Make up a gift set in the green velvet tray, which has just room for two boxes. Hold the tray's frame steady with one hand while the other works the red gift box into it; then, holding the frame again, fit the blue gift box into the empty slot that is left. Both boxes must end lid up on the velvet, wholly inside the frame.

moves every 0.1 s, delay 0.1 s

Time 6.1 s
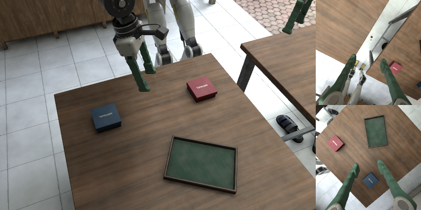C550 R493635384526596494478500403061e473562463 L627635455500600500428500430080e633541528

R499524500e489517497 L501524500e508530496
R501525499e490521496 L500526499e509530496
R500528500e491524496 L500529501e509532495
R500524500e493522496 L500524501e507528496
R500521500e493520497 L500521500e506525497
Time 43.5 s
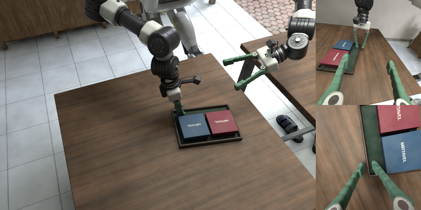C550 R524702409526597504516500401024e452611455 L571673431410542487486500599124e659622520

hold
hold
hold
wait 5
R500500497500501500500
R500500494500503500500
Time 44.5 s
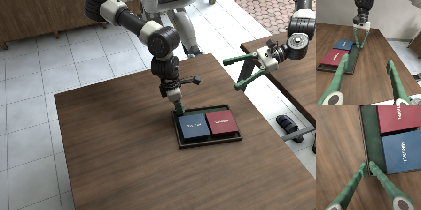C550 R524702408526597504515500401007e452611455 L571673431410542487486500599124e659622520

R500500489500506500500
R499500484500508500500
R499500479500511500500
R499500475500513500500
R500500473500513500500
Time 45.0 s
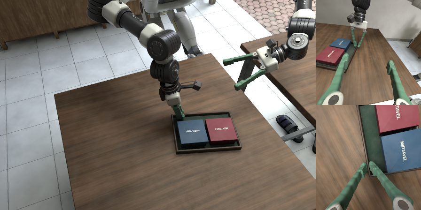C550 R523702402526597501503500400007e456612455 L571673431410542487486500599124e659622520

R500500473500513500500
R500500477499512500500
R500500482499510500500
R500500487500506500500
R500500491500504500500
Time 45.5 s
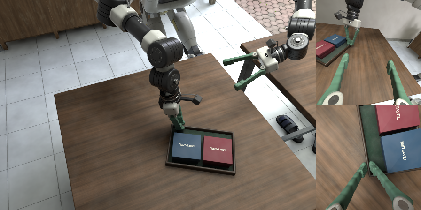C550 R523702389526597495481500402007e464615453 L571673431410542487486500599124e659622520

hold
L500500500
hold
hold
R500500500500501500517
hold
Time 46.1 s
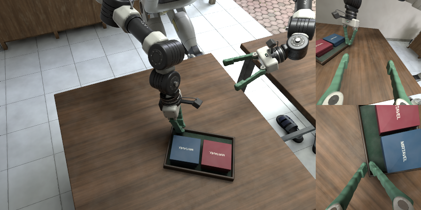C550 R523702386526597495478500403007e466615453 L571673431410542487486500599124e659622520

hold
hold
hold
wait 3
R500499500
R500498500
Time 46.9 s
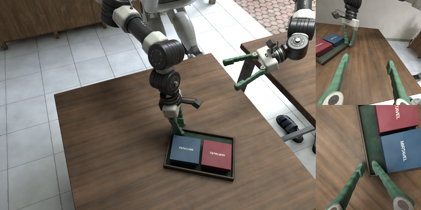C550 R523702386526597494477500403024e466615453 L571673431410542487486500599124e659622520

R500493500e501492500
R500486500
R500477501500500500530
R498469502
R494464507500500500540
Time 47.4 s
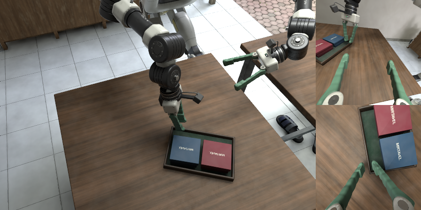C550 R523694387525597494477500403025e466611454 L571673431410542487486500599124e659622520

R488466514500500500540
R483471520500499500540
R479476524500499501540e463479511
R481483523501500500540e468480512
R487489518501500500540
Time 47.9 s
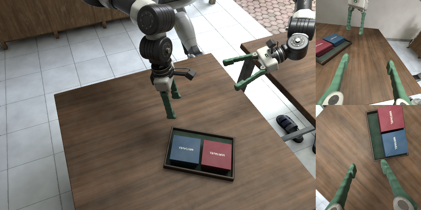C550 R515678396525597493477499403089e453600458 L571673431410542487486500599124e659622520

R493494510501500500528
hold
hold
R500500500
hold
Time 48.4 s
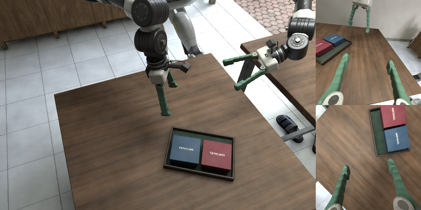C550 R512675400525597494477500403124e446597461 L571673431410542487486500599124e659622520

hold
hold
hold
hold
hold
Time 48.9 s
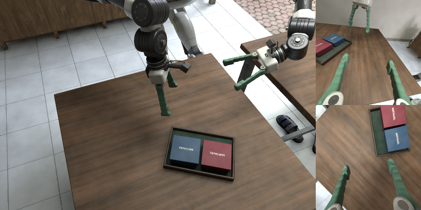C550 R512675400525597494477500403124e447597461 L571673431410542487486500599124e659622520

hold
hold
hold
hold
hold
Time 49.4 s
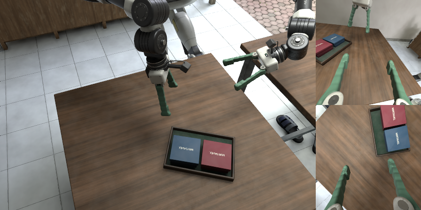C550 R512675400525597494477500403124e447597461 L571673431410542487486500599124e659622520

done
